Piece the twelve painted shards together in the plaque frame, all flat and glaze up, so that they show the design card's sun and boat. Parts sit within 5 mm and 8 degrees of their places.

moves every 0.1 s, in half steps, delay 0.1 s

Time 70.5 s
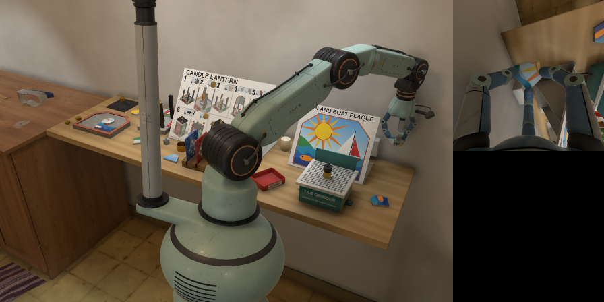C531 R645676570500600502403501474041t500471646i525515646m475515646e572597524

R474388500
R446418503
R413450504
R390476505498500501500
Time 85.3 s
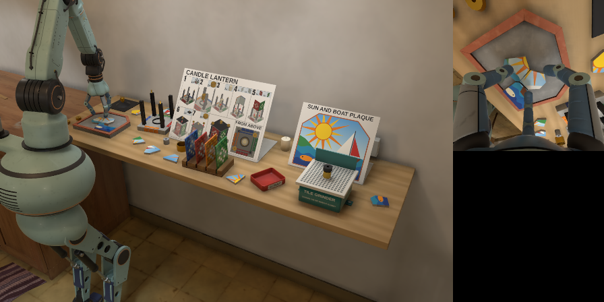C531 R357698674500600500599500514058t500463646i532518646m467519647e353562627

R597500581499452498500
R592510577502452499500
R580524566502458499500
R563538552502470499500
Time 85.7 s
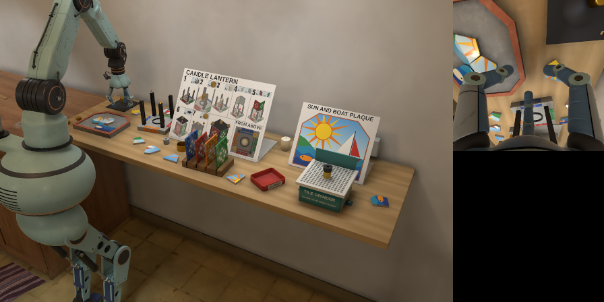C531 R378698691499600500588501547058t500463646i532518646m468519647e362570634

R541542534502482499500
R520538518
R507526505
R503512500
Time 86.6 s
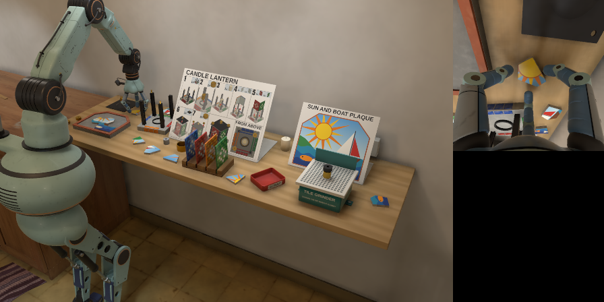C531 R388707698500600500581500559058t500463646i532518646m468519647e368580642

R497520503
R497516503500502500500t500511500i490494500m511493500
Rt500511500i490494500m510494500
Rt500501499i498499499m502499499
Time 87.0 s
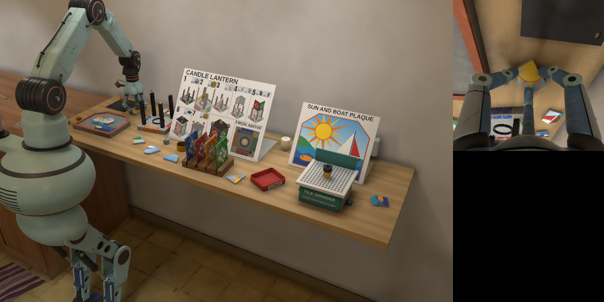C531 R388710699500600500581500559038t500473646i523513647m477514647e369582643

Rt500503498i495497497m506497497
R500504500t500502498i495497496m506496496
R500500500i494497497m508496496
R500498500t500504498i493497497m508496496
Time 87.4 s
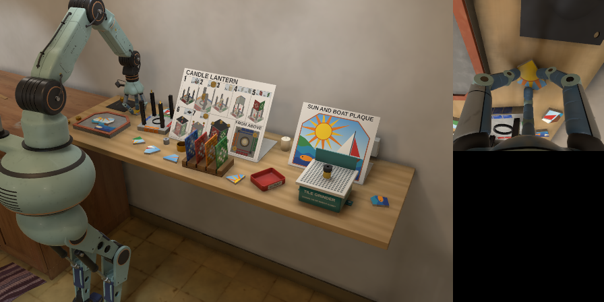C531 R388710699500600500581500559033t500476646i521511646m477513647e369582643

R500492500t500503499i494498498m507497497
R499478498t500501499i496499498m505499498
R493464495500496500500
R477448485500478500500
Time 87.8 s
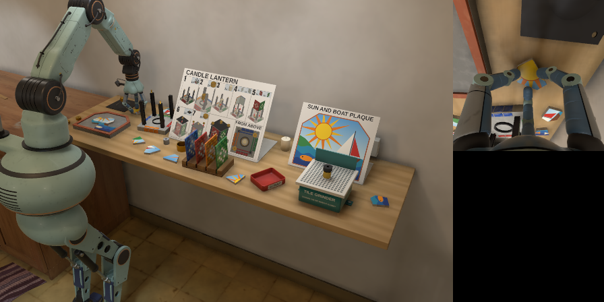C531 R388708699500600500581500559033t500476645i522511646m478512646e368581642

R460442473500458500500
R436452460500440500500t500502500i495498499
R417472446499428498500i494497498m506498498
R415492443497426500500t500503499i493497498m507497498
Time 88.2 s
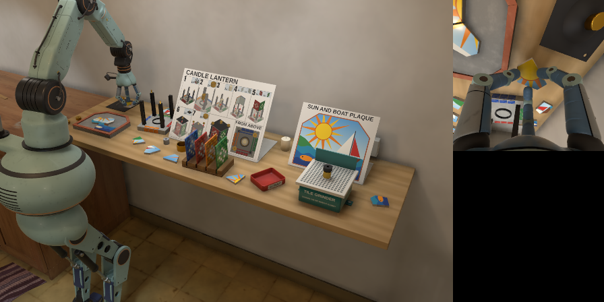C531 R379697693500600501561499579033t500476645i522512645m478511645e363570634

R422506450498434501500t500504498i492497497m507497497
R436518460498452501500
R453526471498472501500
R472528482498486501500t500502499i493497497m505498498
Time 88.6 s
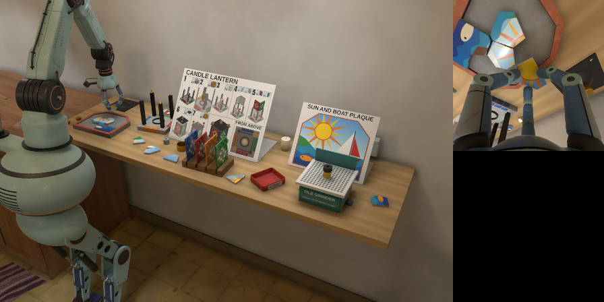C531 R362697683500600500518499598032t500476645i522512646m479511645e355564630

R487524490t500501500i495498498m504499499
R495514497
hold
hold
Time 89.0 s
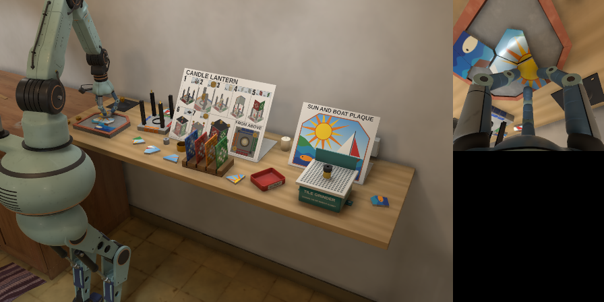C531 R358702680500600500512500599032t500476645i522512646m479511645e354566632

hold
hold
R501500502500498500500
R503502503
R503502503500498500500
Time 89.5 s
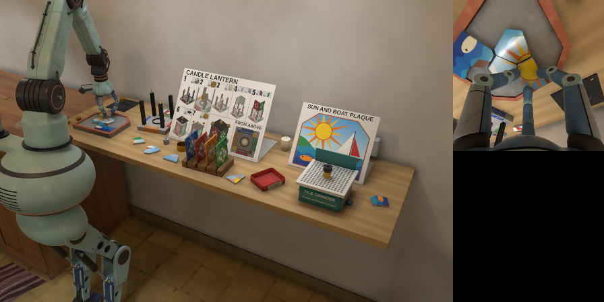C531 R358702680500600500511500599032t500476645i522512646m479511646e354566632

R503502503500498500500
R501506502
R500510500
R499510498
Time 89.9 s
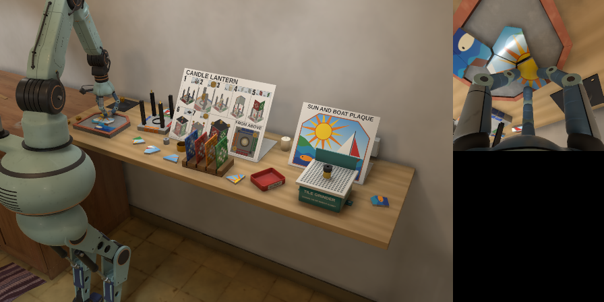C531 R358703681500600500510500599032t500476645i522512646m479511646e354567633

R500504497
R500502497
R500504497
R502504499
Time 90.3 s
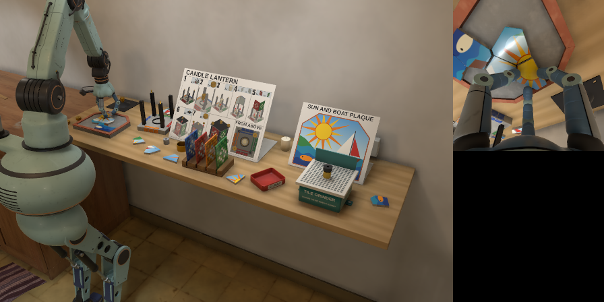C531 R358704680500600500510500599032t500476645i522512646m479511646e354567634

R503502500500498500500
hold
hold
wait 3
Rt500499500i497499499m502500499
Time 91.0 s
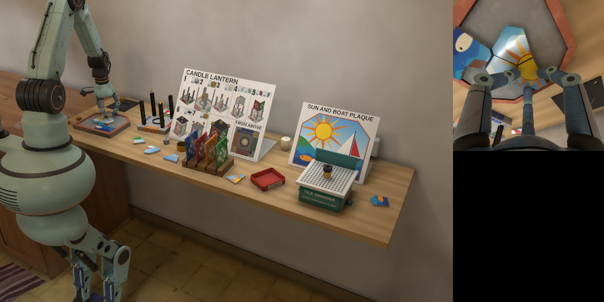C531 R359705680500600500509500600032t500476645i522512646m479511646e354568634

Rt500494501i503503500m496504500
Rt500487501i510507501m490507501
Rt500486501i513508501m487508501
Rm490506501
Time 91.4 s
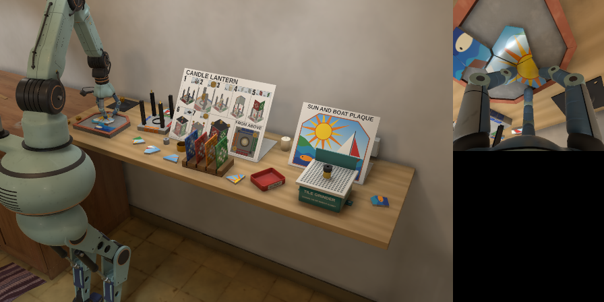C531 R359705680500600500509500600047t500467646i527515646m473515646e354568634

hold
hold
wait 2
R500498500
R504488502
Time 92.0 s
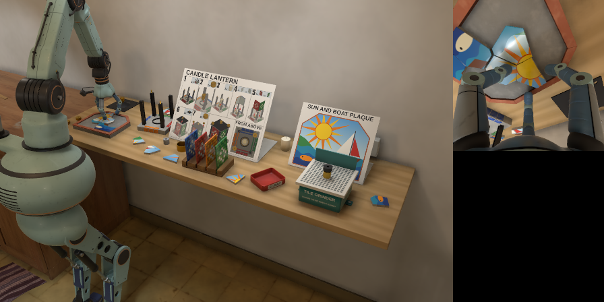C531 R359705680500600500509500600062t500461647i534519646m466520646e354568634

R509474505
R528466518500504500500
R558464535500510500500
R580468550500516500500
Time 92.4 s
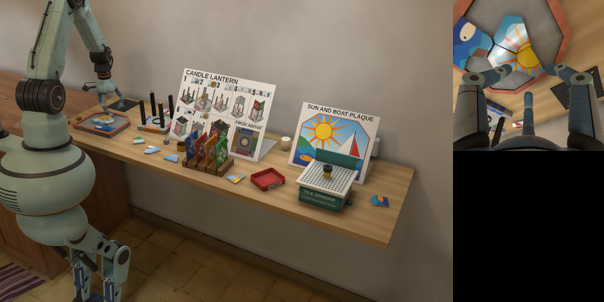C531 R363699683500600500511500599062t500461647i534519646m466520646e355566632

R597476558500522500500
R606484560500528500500
R611490559502530499500
R613494549502528499500
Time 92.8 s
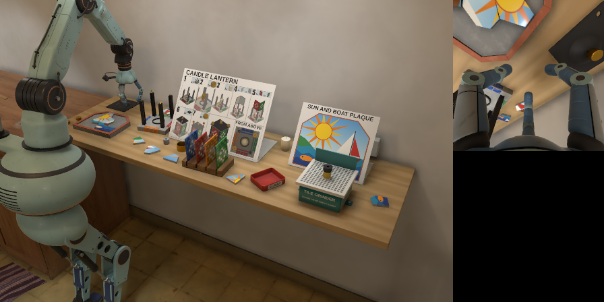C531 R385694695499600500529500596062t500461647i534519646m466520646e364570634

R618498540505528496500
R617504526506526495500
R612512507506522495500
R599524494505514496500
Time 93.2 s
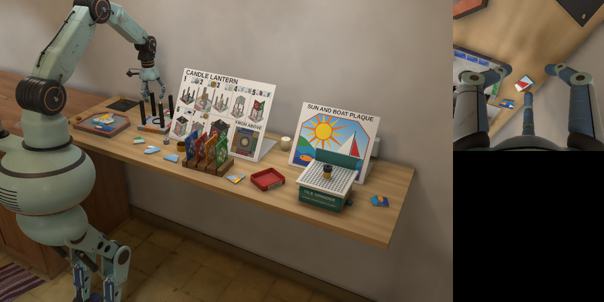C531 R411694702501600502548498588062t500461647i534520646m466520646e375579638

R572536490503506497500
R545540489502502499500
R523536494
R509522498
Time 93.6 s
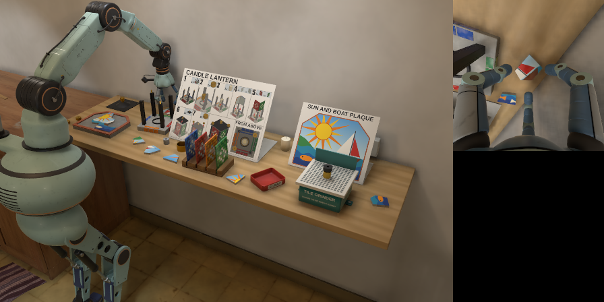C531 R425702700502600504552496585062t500461647i534519646m466520646e384587638

R502510499
hold
hold
hold
hold
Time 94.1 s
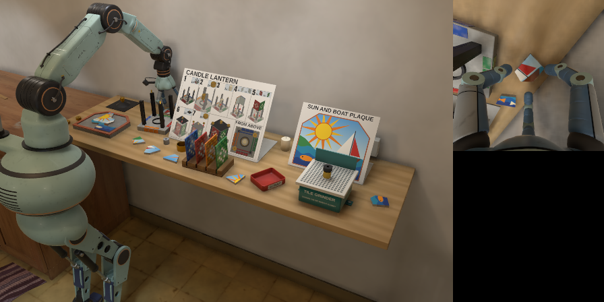C531 R425704700502600504552496585062t500461647i534519646m466520646e385588639

R499506506
R501512507498500501500
R499510506
R500508503
R500514500
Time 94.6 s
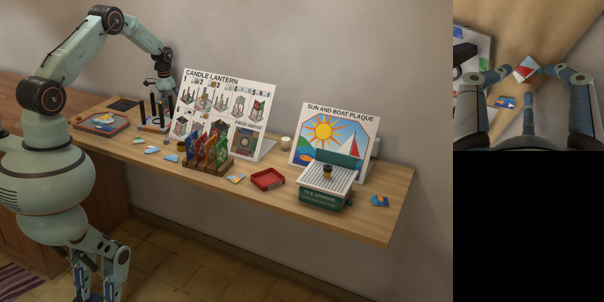C531 R425706701502600503552497586062t500461647i534519646m466520646e386590640

R502520499
R500518500
R500514500
hold
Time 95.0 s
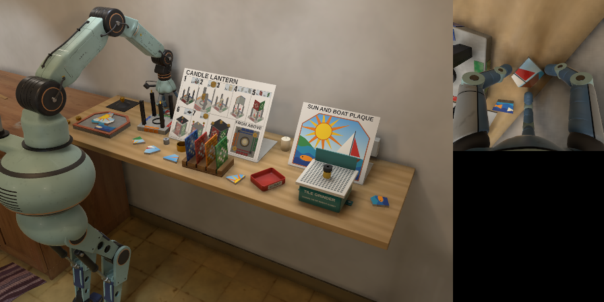C531 R425709701502600503552496586062t500461647i534519646m466520646e386592641

hold
hold
Rt500512500i490494500m510494500
hold
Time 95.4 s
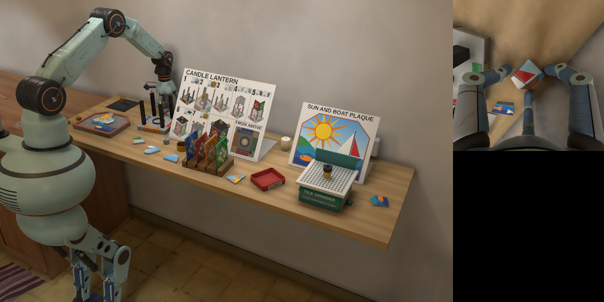C531 R425710701502600503552496586062t500461647i534519646m466520647e386593641

Rt500512500i490494500m510494500
Rt500508500i493496500m508496500
Rt500503498i497499498m504498498
Rt500504497i495497497m506497497
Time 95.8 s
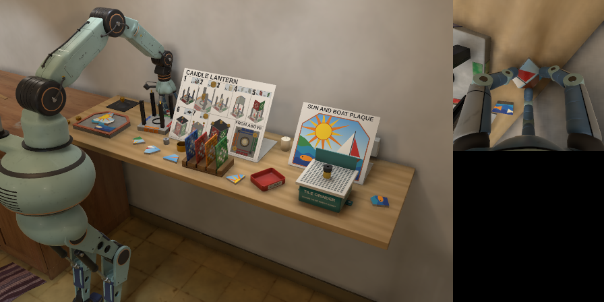C531 R425710701502600503552496586040t500473647i525514647m475515647e386593641

hold
Rt500504498i493497497m507496497
Ri492496497m508496497
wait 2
R500500500
R500498500
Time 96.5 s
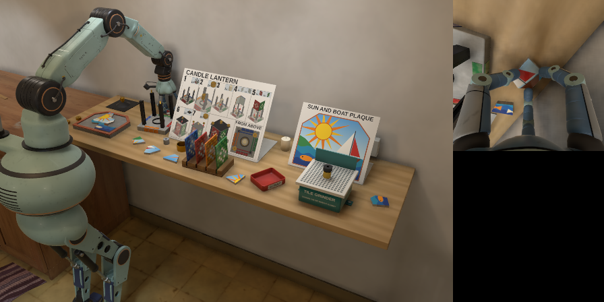C531 R425710701502600503552496586038t500475644i525513646m475514646e386593641

R500494500t500503500
R500484500
R500466500
R497438497
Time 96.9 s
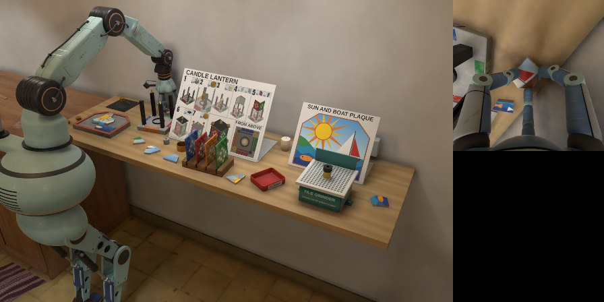C531 R425707701502600503552496586038t500475645i525512646m475514646e386592641

R495410497
R490392490t500504499i494497499m506497498
R482380484t500504499i496498499m504498499
R467382473498506501500t500500502i502501503m498501503
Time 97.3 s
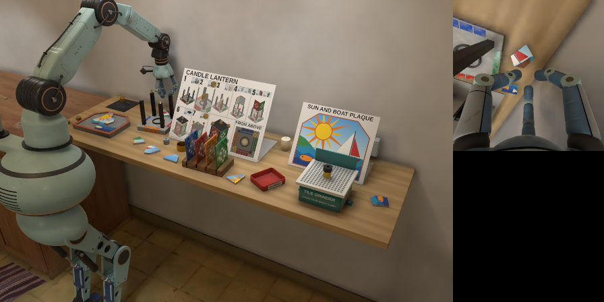C531 R424687699502600504552496585023t500479644i517509643m483510643e382581635

R449400459498516501500t500499503i502502504m498501504
R461442468498514501500t500498501i501501502m498501502
R484480487t500505499i493497498m506496498
Rt500501500i499500500m501500500
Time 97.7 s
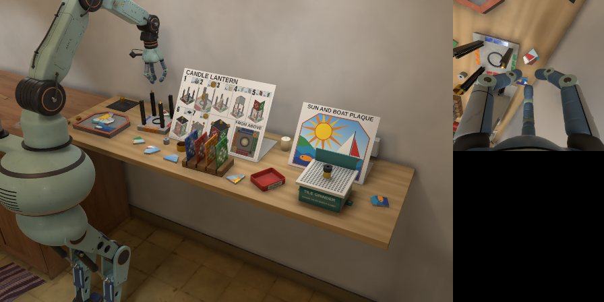C531 R416669693502600504558496581025t500479646i518510646m482511646e374566625

R501502502500500500500t500497501i503502501m497502501
R502488499498500501500t500483501i516509502m485509502
R502466499494500502500t500483501i515508501m485508501
R527460496494500502500t500488500
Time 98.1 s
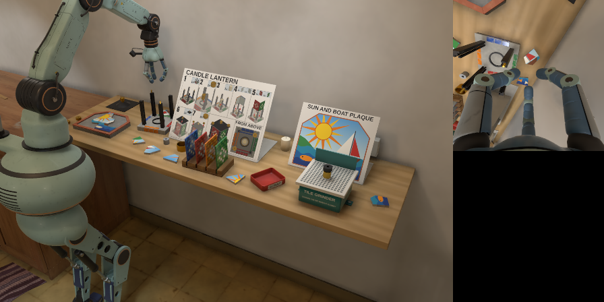C531 R416667693501600502558498581039t500471647i524514647m476514647e374566625

R562468488496498501500
R596482481
R615494476499498498500i501501500
R610516477497496497500
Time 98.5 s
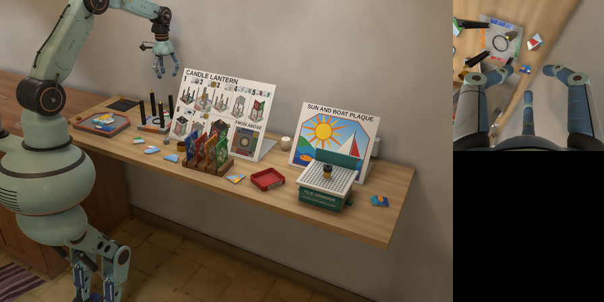C531 R431661690501600500558500582056t500463647i531518647m469518647e379568624

R591542482
R561576489500496497500
R527606496
R509622498502496499500
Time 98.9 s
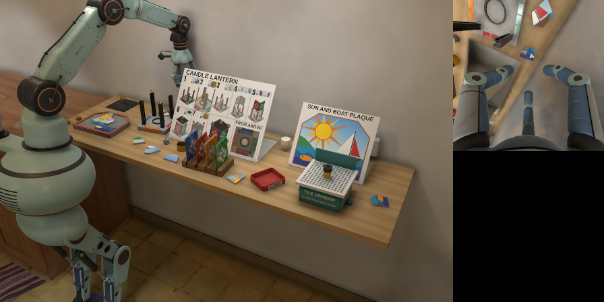C531 R448673686501600499555500583057t500463647i531518647m468518647e390578627

R503620500500496500500
R500608500
R500590500500498497500
R500568500
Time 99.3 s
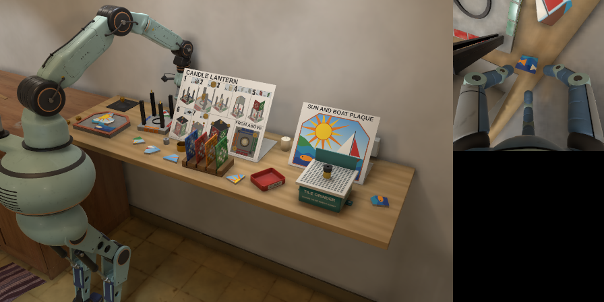C531 R449698686501600498553501585057t500463647i531518647m468518647e396589632

R498546501
R498526501
R500510500
R500502500
